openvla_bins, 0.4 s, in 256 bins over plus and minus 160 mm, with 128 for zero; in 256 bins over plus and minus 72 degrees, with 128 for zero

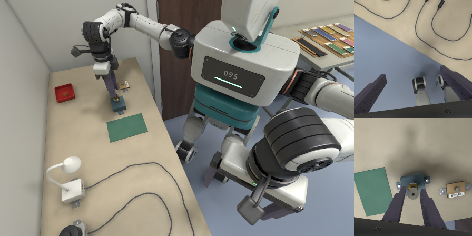R -275 -118 782, -4 61 79, -3 -79 61, 34. L 136 184 419, -4 61 79, -86 -42 29, 128. Base. Camera 654, 4 -61 -79

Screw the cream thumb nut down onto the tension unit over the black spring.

128 128 128 131 79 66 68 128 128 128 128 128 128 255 128 128 128
